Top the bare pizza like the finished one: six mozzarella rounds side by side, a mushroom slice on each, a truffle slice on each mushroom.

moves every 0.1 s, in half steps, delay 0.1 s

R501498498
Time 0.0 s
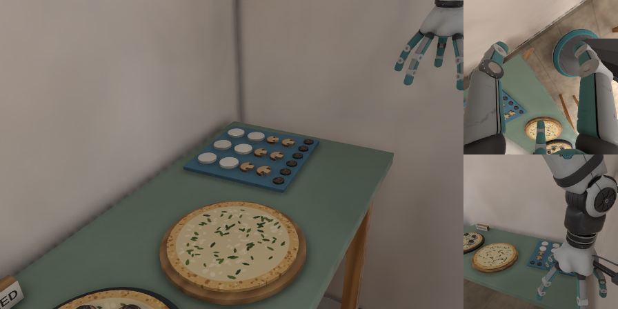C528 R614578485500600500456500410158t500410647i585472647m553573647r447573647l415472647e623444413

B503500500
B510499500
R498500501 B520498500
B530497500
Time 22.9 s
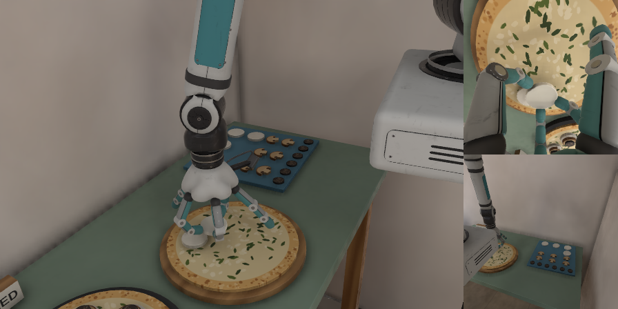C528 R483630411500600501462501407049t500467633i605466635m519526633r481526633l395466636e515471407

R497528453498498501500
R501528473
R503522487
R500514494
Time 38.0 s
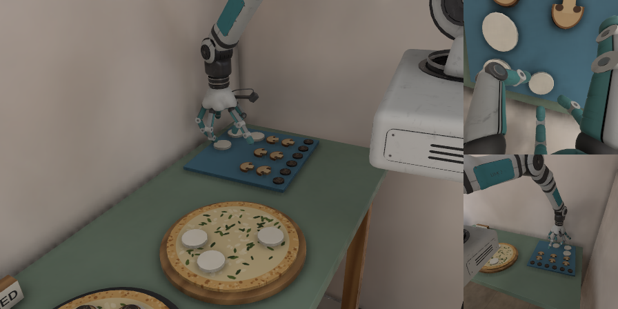C528 R484632527500600500410500457064t500460642i613463629m523532641r476532642l391465632e532501467

R501514498
R499530498
R499530498
R499520498
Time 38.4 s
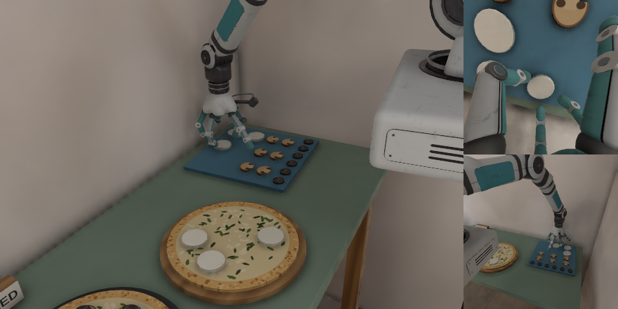C528 R484637527500600500410500457064t500460642i613463629m523532641r476532642l391465632e531505468

R501516498
R502512499
hold
hold
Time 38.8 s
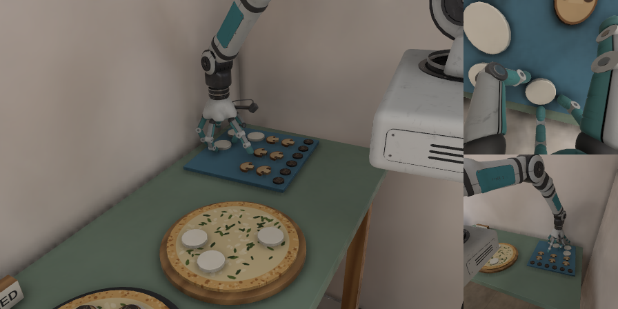C528 R484640527500600500410500457063t500461642i613463629m523532641r476532642l391465632e531508468

hold
Rt500499500
R501502498t500502497m499498498r501499498
R501510498t500505493m497496494r503496494
R503516497m497496494r505494491
R504514499t500503496m498496494r503496494
Rt500502498m497496496r503496496
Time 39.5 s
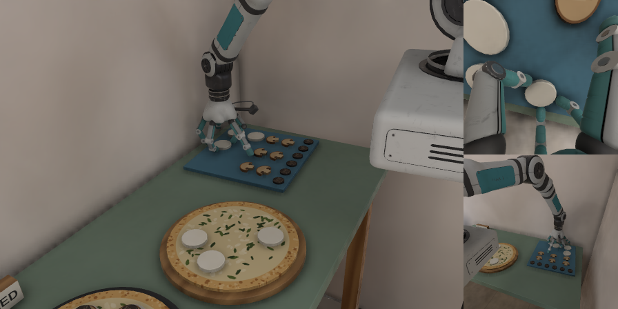C528 R484641527499600500410500457054t500465635i613463629m520528636r480528636l391465632e531509468

hold
Rt500502499m498497499
Rt500503499
R501500498t500503501m500500499r500500499
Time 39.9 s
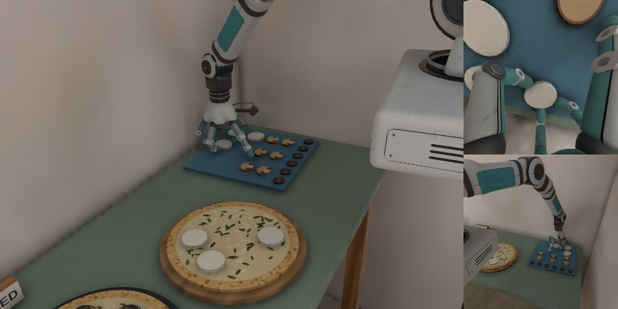C528 R484642527500600500410500457049t500466633i613463629m519526633r481526633l391465632e531510469

R501498498t500502501i497501503m499499499r501499499l498499498
R501496498t500502500l499500499
R501496498i496501504r502498499
R501494498i495501504l500500499
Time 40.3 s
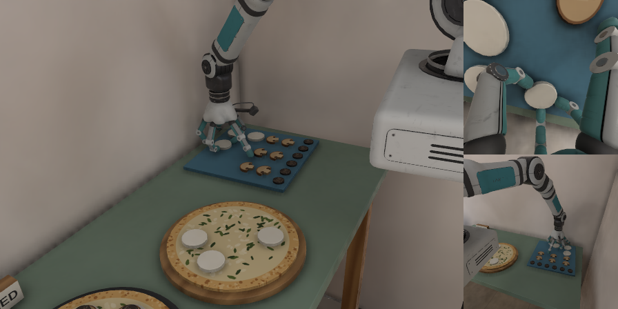C528 R484642527500600500410500457049t500467634i611464631m519526633r481526633l391465633e531509469

R499490498
R500486500l498499498
R502480499i499501501
R502474499
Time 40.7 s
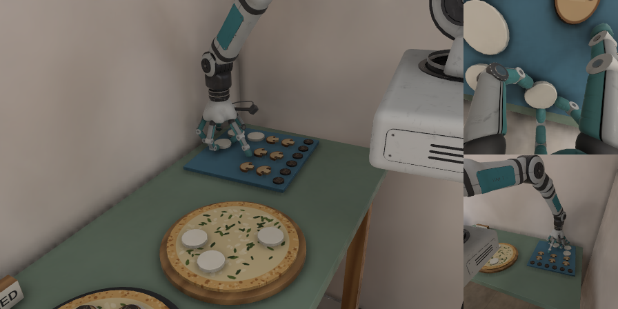C528 R484641527500600500410500457049t500467634i606465635m519526633r481526633l395466636e531508468

R501472498l497499497
R501474498
R502482499
hold
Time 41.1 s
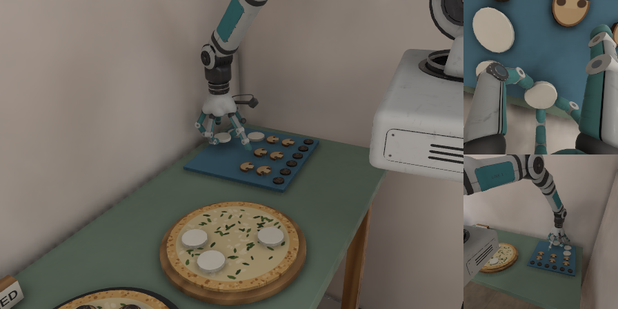C528 R484635527499600500410500457049t500467634i606466635m519526633r481526633l395466636e532504468

hold
hold
R502488493500498500500
R502476485500494500500
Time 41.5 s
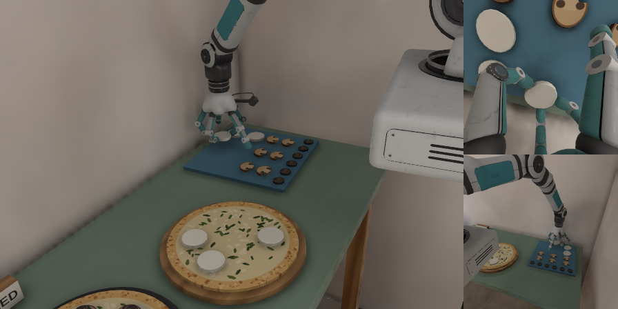C528 R484635526500600500410500456049t500467634i606466635m519526633r481526633l396466637e532503468

R504472468500490500500
R507476450500486500500
R508478431500484500500
R507482415500486500500
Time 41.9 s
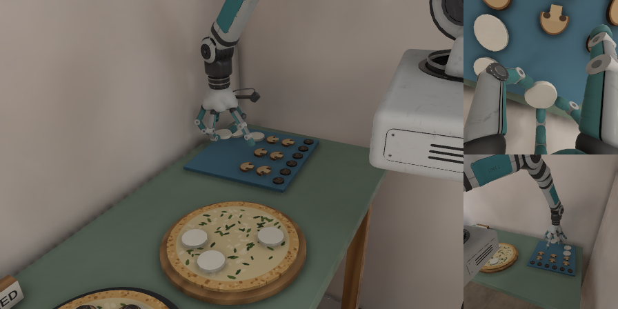C528 R485629519499600500414500449049t500467634i606466635m519526633r481526633l396466637e532495465

R508488402499486498500
R506490396499484498500
R504492395500484500500
R504496395500486500500
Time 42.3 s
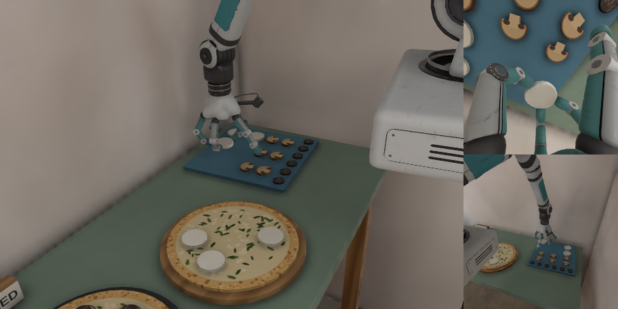C528 R486627497500600501421500439049t500467634i606466635m519526633r481526633l396466637e530483456

R502498396498486501500
R500498396498484501500
R500500396498486501500
R500502396500486500500
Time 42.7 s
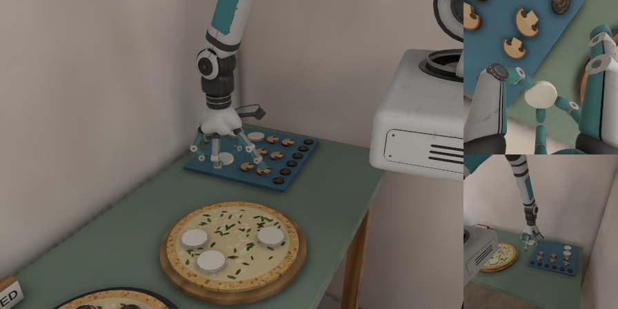C528 R486627474500600500428500431049t500467634i606466635m519526633r481526633l396466637e527476446

R498504397500486500500
R496506397498484499500
R492510398498484501500
R491516401498486501500
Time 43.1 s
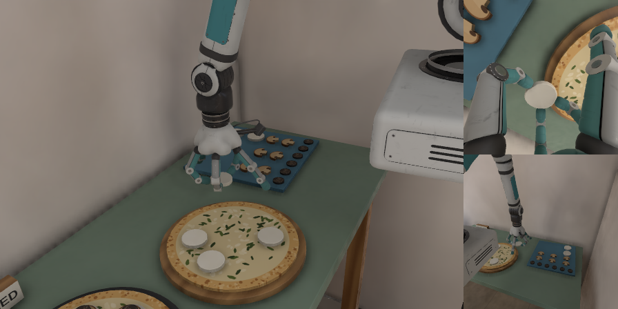C528 R485628451500600500436500423049t500467634i606466635m519526633r481526633l396466637e522472434

R495522414500486500500
R494526433500486500500
R496528455498486501500
R499528475498490501500
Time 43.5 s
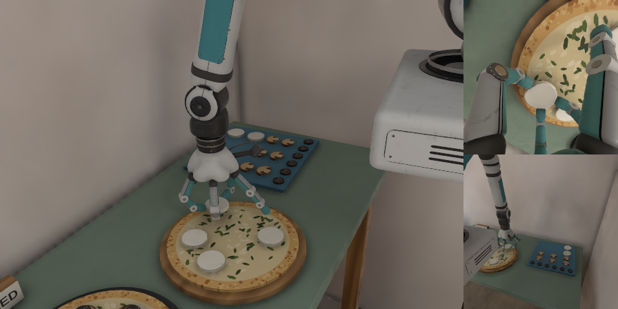C528 R483635433500600501446501416049t500467634i606466635m519526633r481526633l396466637e515476423

R501522489498494501500
R501516496500496500500
R499508498501496502500
R502504499
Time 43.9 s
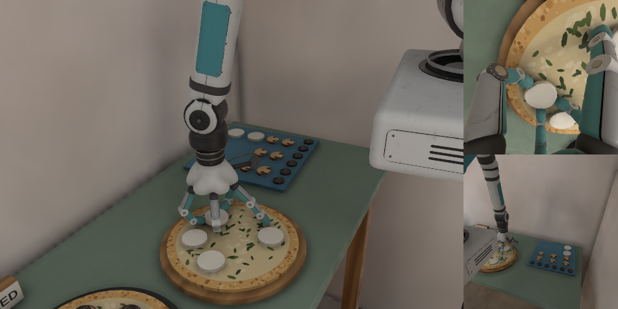C528 R482639431500600500449501414049t500467634i606466635m519526633r481526633l396466637e513479422

hold
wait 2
R502496501t500501500m499499500r501499500l498499498
R502490501t500499504i503499498m501501504r499502504
R502486501t500495507i506498495m503505508r496505508l490497491
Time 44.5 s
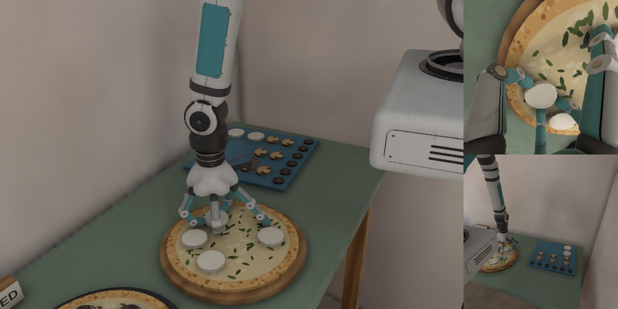C528 R482639431500600500450500414049t500467634i606466635m519526633r481526633l396466637e513479422

R502480501t500495506i506498495m504506508r496506508
R504470505r497504505
R506460513
R511454532500498500500
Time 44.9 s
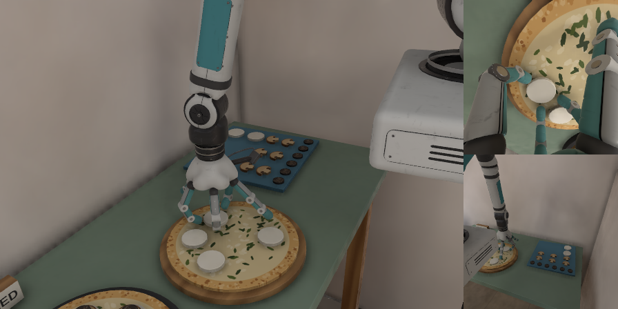C528 R482634432500600500450500414062t500462641i612464630m523532642r477532641l390465632e515475422

R517452555
R524458578
R526468594500498500500t500499500
R526478601
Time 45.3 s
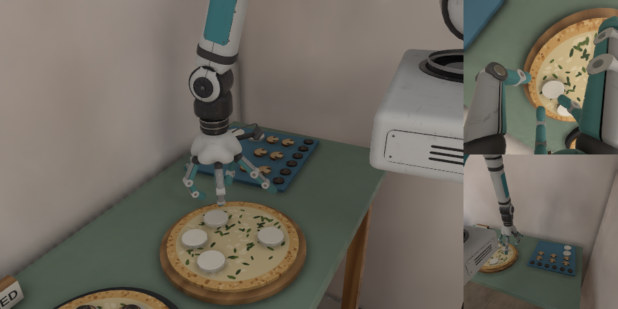C528 R486625443500600500450500413063t500461642i613464629m524533642r477532642l389464631e522468428

R528484602
R528488602500498500500
R528492602
R529494604
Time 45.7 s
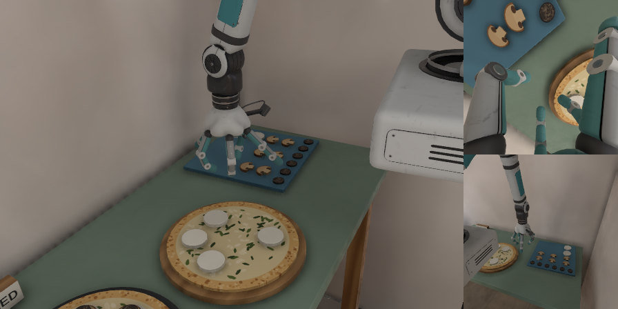C528 R491621465499600500452499412064t500461642i613464629m524533642r477532642l389464631e529468440

R529496604502498499500
R528498602
R528498602
R528500602
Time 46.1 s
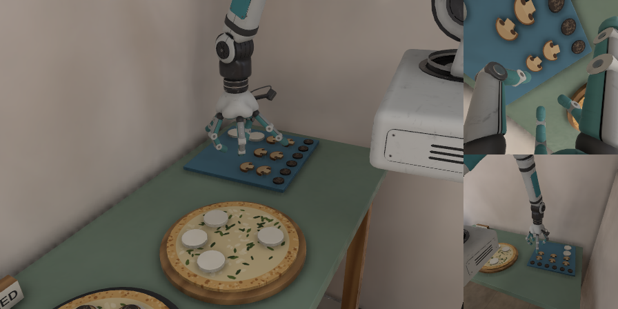C528 R498621491500600500453500412064t500461642i613464629m524533642r477532642l389464631e537472453

R528502602502498499500
R527504603
R526506601500498500500
R528510600
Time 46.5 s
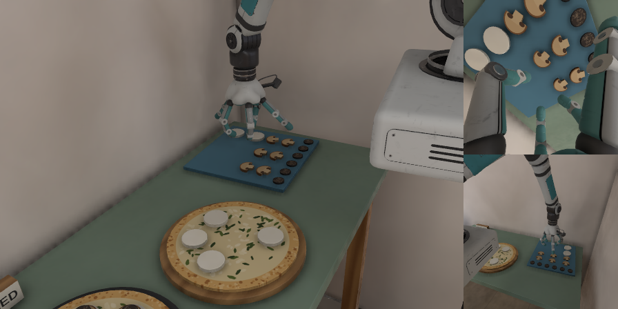C528 R503621511500600500454500411064t500461642i613464629m524533642r477532642l389464631e540478461

R527516598
R523522583502498499500
R518528566
R511528540
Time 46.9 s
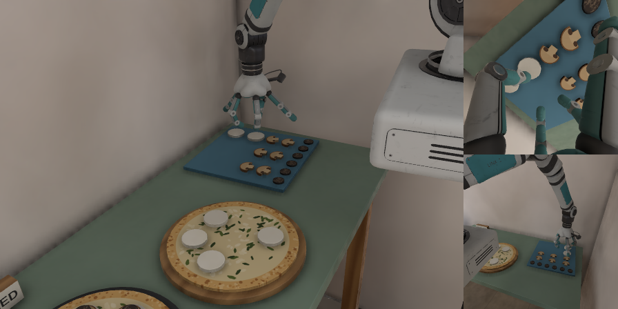C528 R508625532500600499455499411064t500460642i613464629m524533642r477532642l389464631e544490471

R508526521
R504518507
R502510499
hold
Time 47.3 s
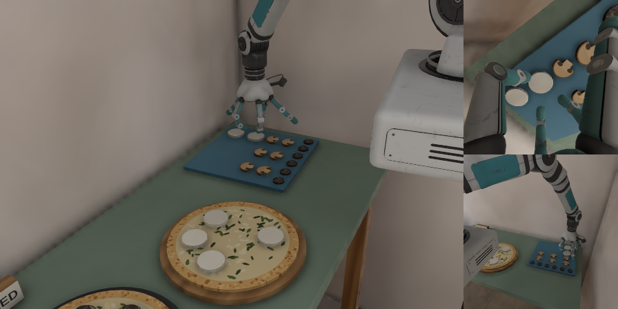C528 R510631539500600499455500411064t500460642i613464629m524533642r477532642l389464631e545497475

R499498498
hold
hold
R501514498500494500500
R499530496500490500500
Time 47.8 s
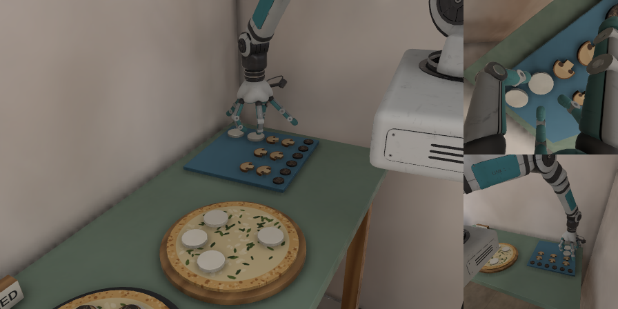C528 R510632539500600500456500410064t500460642i613464629m524533642r477532642l389464631e545499475

R499532496500492500500
R499522498
R501516498
R501512498
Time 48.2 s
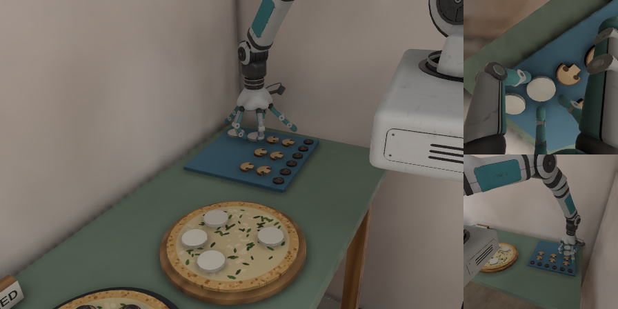C528 R509638538500600500460500408064t500460642i613464629m524533642r477532642l389464631e544503476

hold
R501500498
hold
Rl497499497
R501502498t500502498m499498498r501499498l498499498
R501510498t500505494m497495494r503496494
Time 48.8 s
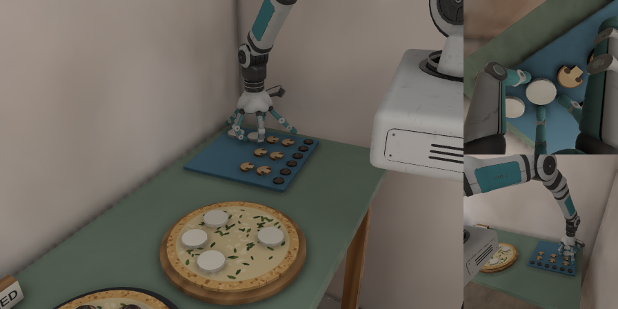C528 R509640538500600500460500408064t500461641i613464629m524533642r477532642l389464631e544504476

R501516498t500505494m495493491r505493491
R501514498m497496494r503496494
R501510496t500502498m497497496r502496496
Rm498497498
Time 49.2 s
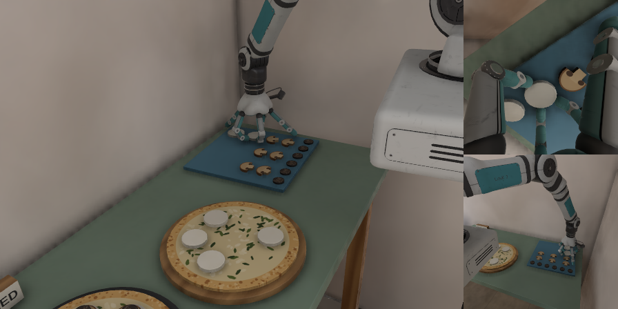C528 R510642539500600500460500408050t500466634i613464629m519527634r481526634l388464630e544506476

Rt500502499r502498499
Rt500503499
R501500496t500503501m500500499r501499500
Rt500502501i498500501m499499499r502498499l501500500
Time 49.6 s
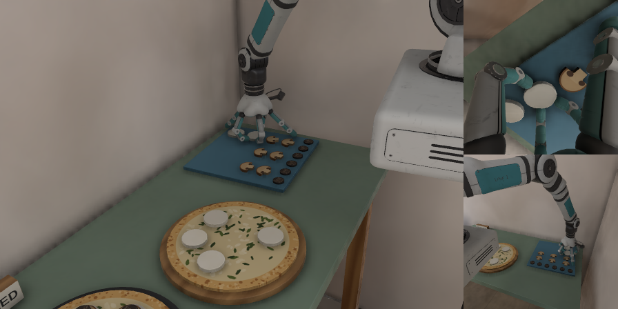C528 R509642539500600500460500408048t500466633i613464629m519525633r481525633l388464630e544506476

R503498497i497500502l501501501
R503496497i497501503l501501501
R501494498i496501504
R501492498l499500499
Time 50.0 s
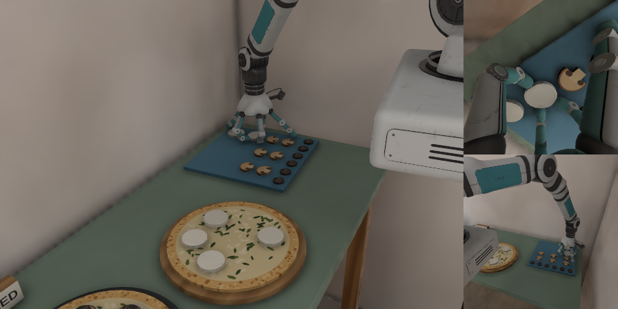C528 R510642538500600500460500408049t500466634i610464632m519526633r482525633l392465634e544506476

R501488498i499500501l499499499
R499480498
R499474498
R501472498
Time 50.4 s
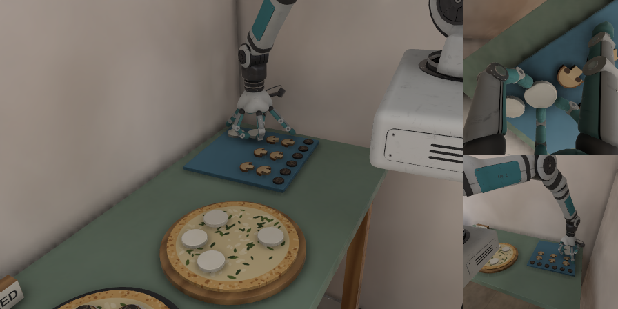C528 R509639538500600500460500408049t500466635i608465634m519526633r482525633l392465634e544504476

R501472498
R501482498
hold
hold
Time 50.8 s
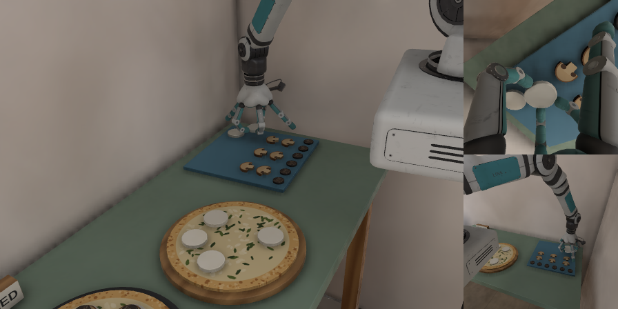C528 R510635538500600500460500408049t500466635i608465633m519526633r482525633l391465633e545500475

hold
R500486494
R500476485
R500472469
R498474449500502500500
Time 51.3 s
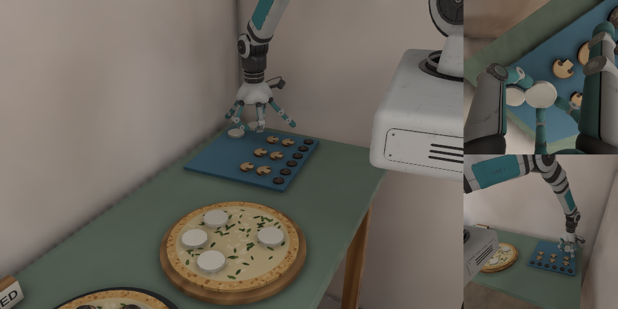C528 R509631535500600500460500408049t500466635i608465633m519526633r482525633l391465633e545495473

R495478431500504500500
R495482414500504500500
R494486402
R494490396500502500500
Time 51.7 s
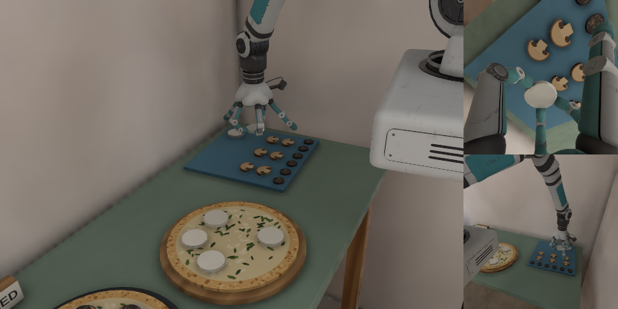C528 R508628520500600500458500409049t500466635i608465633m519526633r482525633l391465633e543486468

R493492394500504500500
R494494396
R496496395498502501500
R496498395498502501500
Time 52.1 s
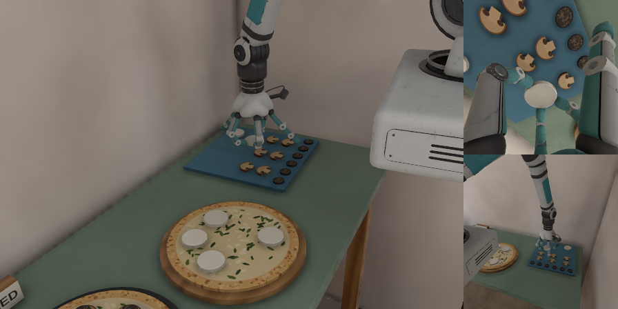C528 R507627497500600501456501410049t500466635i608465633m519526633r482525633l391465633e539476459

R493498394498504501500
R493500394
R494502396500502500500
R494502396500502500500
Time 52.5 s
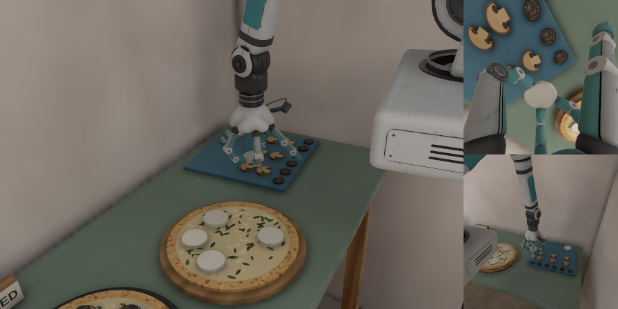C528 R505627472500600501454501411049t500466635i608465633m519526633r482525633l391465633e533469447

R496504395498502501500
R496508395498504501500
R494512398
R493516400500502500500
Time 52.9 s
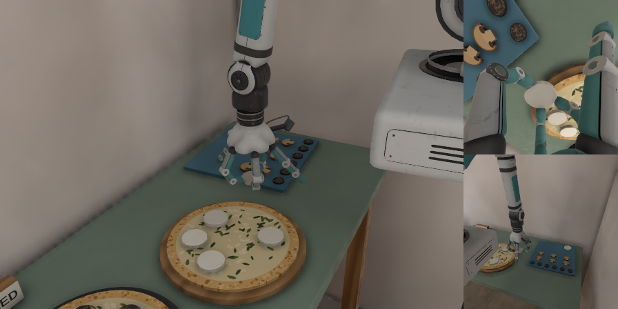C528 R503628451500600500452500413049t500466635i608465633m519526633r482525633l391465633e528468438

R495522414500502500500
R498528432498502501500
R500530454498502501500
R501526473498502501500
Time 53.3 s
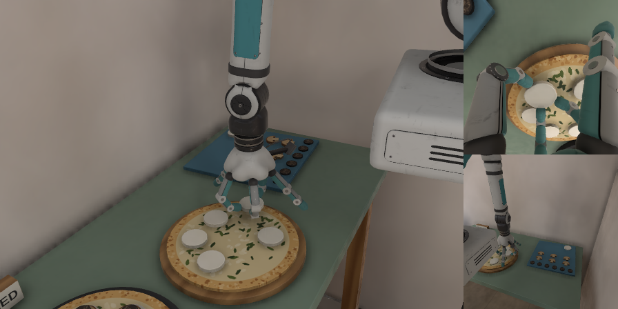C528 R502634434500600500450500413049t500466635i608465633m519526633r482525633l391465633e520470428

R501520487
R501514496500502500500
R502510499
hold
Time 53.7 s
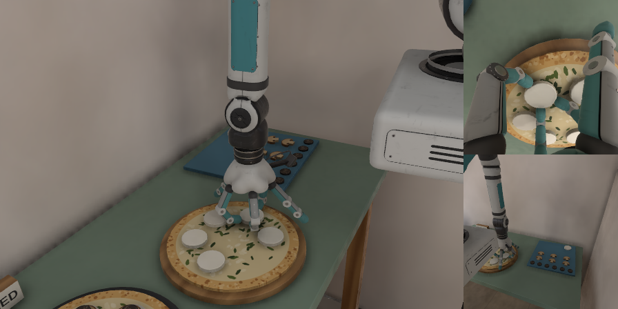C528 R502639431500600500449500414049t500466635i608465633m519526633r482525633l391465633e516475426

R504500501
R504500501
hold
hold
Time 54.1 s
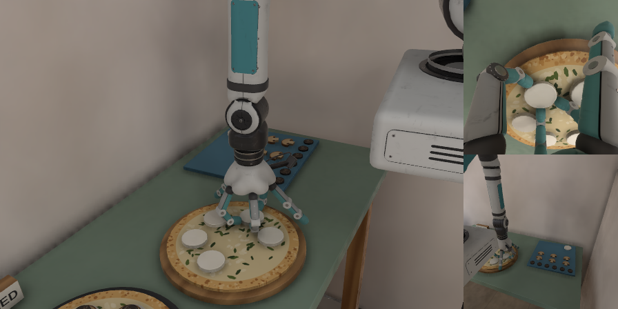C528 R502639431500600500449500414049t500466635i608465633m519526633r482525633l391465633e516476426

hold
hold
R502500501
R503500503
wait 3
R502496501t500501500m499499500r501499500
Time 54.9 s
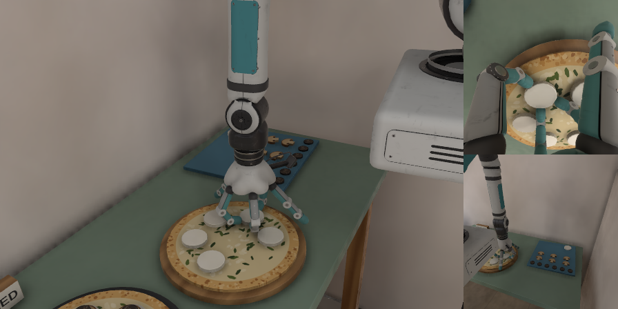C528 R502639431500600500449500414048t500467634i608465633m519526633r482525633l391465633e516476426

R502492501t500499504i502500498m501502504r498502504l498500498
R502486501t500495507i504499496m503505508r496506508l496499497
R502480501500502500500m504506508r495506508
R503468503500512500500t500496503
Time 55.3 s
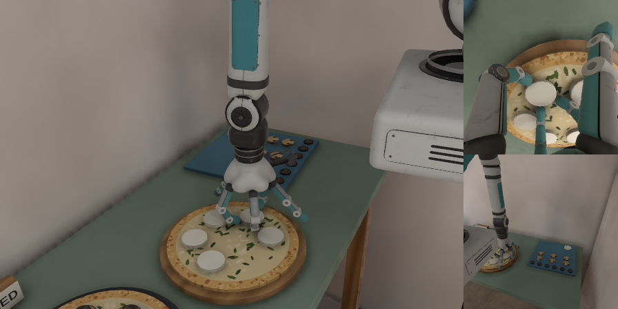C528 R502637432500600500449500414057t500463640i608465633m521529639r479529639l390464632e517474426

R501460512501522502500l498499498
R500452537501530502500
R499452563500534500500
R495458587500536500500
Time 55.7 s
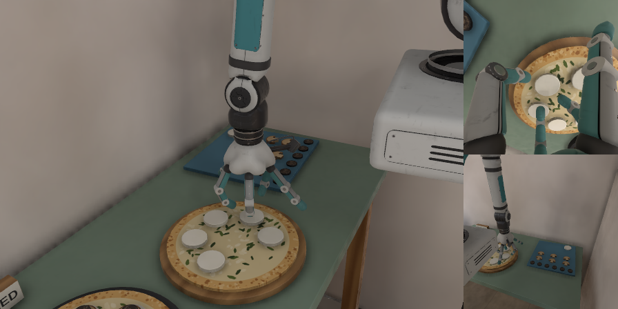C528 R502628437500600501434500425064t500461642i608465633m523533642r476532642l387463629e523467427

R495468601500536500500t500499500
R495478609500536500500
R495484609500536500500
R495488609500538500500
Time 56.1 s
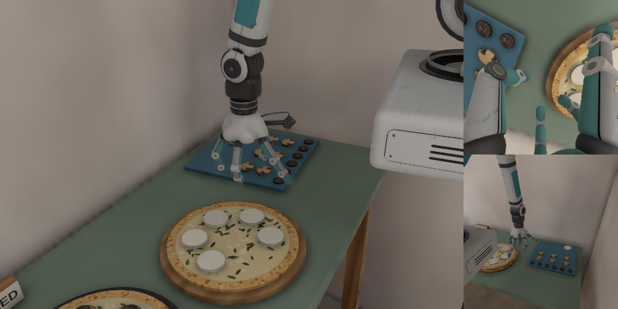C528 R500622459500600500416500446064t500460642i608465633m523533642r476532642l387463629e531464437

R496492611500536500500
R496494611502536499500
R494496612502536499500
R493496610502536499500
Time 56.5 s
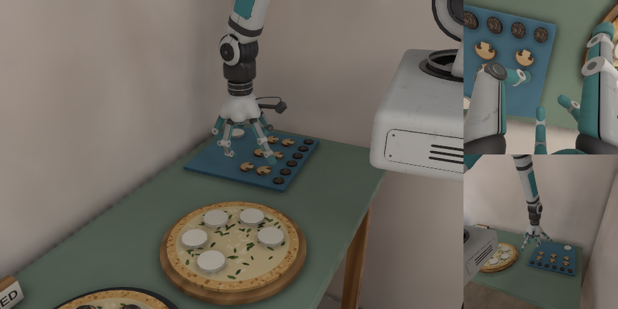C528 R498621487500600500403500474064t500460642i609465633m523533642r476532642l387463629e536470450

R495498609500536500500
R495500609500536500500
R495502609502536501500
R495504609502536501500
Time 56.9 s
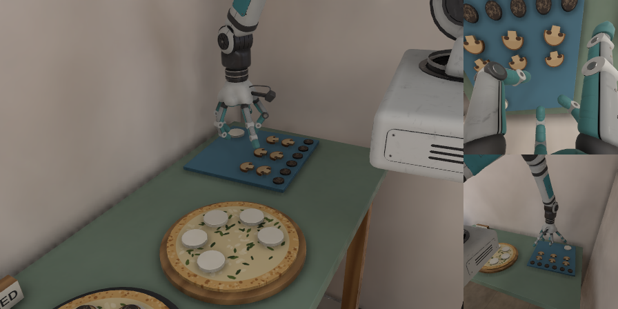C528 R497621508500600499400500498064t500460642i609465633m523533642r476532642l387463629e537477458

R495508609502538499500
R493512610502538499500
R492516606500536500500
R496522590501536502500
